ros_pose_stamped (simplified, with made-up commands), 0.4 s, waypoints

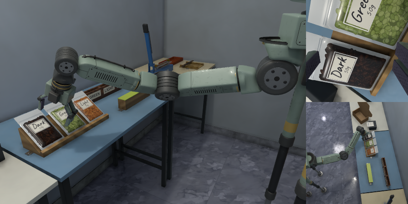R 963 174 109, 46 -11 -88, -88 -16 -44, 104. Base. Camera 377 769 484, 29 -87 -40, -95 -32 0
pose: {position: {x: 0.9632, y: 0.1742, z: 0.1086}, orientation: {x: -0.731, y: 0.637, z: -0.217, w: 0.114}}
gripper: {position: 0.1036}
base: {forward: 0.0000, left: 0.0000, turn_left: 0.000}

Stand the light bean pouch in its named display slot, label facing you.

pose: {position: {x: 0.9587, y: 0.1013, z: 0.1107}, orientation: {x: -0.859, y: 0.438, z: -0.260, w: 0.056}}
gripper: {position: 0.1033}
base: {forward: 0.0000, left: -0.0001, turn_left: 0.000}
